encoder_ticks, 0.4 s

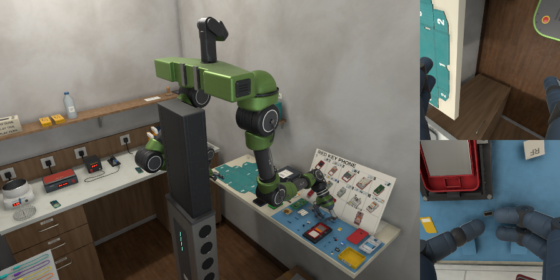R joints -6 8 76 -43 -86 -85, 512 -260 913, 0 -5 -100, -8 100 -5, 10, tips 0 -14 129, 12 13 131, -12 13 131. L joints 8 -56 137 0 -94 0, 160 232 1010, 45 6 -89, -88 -13 -45, 126, tips 0 75 145, 12 -74 147, -12 -74 147. Torso joints 831. Base. Camera -584 -946 1931, 49 77 -41, 83 -55 -6
1982,2140,2909,1556,1067,1082,10,0,-14,129,12,13,131,-12,13,131,2137,1411,3608,2048,977,2051,126,0,75,145,12,-74,147,-12,-74,147,831,0,0,2048

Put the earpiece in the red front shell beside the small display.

1982,2144,2891,1556,1078,1092,10,0,-14,129,12,13,131,-12,13,131,2134,1411,3608,2048,977,2054,126,0,75,145,12,-74,147,-12,-74,147,831,0,0,2048
